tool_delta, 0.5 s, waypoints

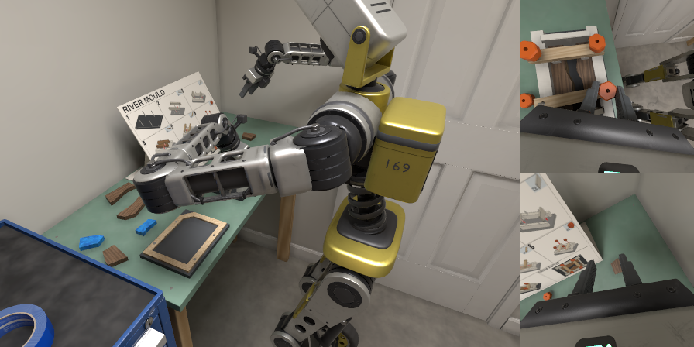R -42 409 1182, -46 81 37, 63 0 78, 42. L -27 527 839, 40 83 38, 69 0 -73, 30. Base. Camera 614, 1 55 83, 100 -2 0

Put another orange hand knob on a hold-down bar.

L497500506500500500470 B500500500
